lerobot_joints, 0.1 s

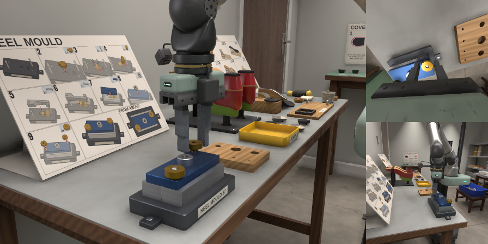R joints 76 43 49 105 -41 51 -83, 424 -330 881, 0 0 -100, -97 26 0, 38. Torso joints 498. Camera 919 -36 1060, -82 -52 -24, -54 84 -1
{"j1.pos": 76.5, "j2.pos": 43.1, "j3.pos": 48.6, "j4.pos": 105.1, "j5.pos": -41.0, "j6.pos": 51.3, "j7.pos": -83.4, "grip.pos": 35, "t1.pos": 497.5}

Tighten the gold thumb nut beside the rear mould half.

{"j1.pos": 76.1, "j2.pos": 42.9, "j3.pos": 48.0, "j4.pos": 105.1, "j5.pos": -40.5, "j6.pos": 51.0, "j7.pos": -81.6, "grip.pos": 35, "t1.pos": 497.6}
